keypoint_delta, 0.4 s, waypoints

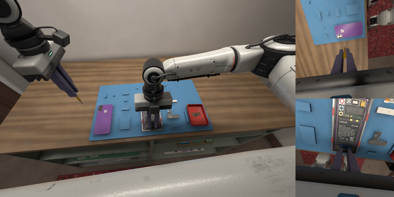R 22 470 195, 2 98 -22, 100 0 9, 15. L -275 320 260, 0 100 0, 9 0 -100, 10. Base. Head -8 54. Camera 508, 0 81 58, 100 0 0

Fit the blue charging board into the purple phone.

R501498502492500499506500501 L500501501499499510500499491 B500500500 E500500
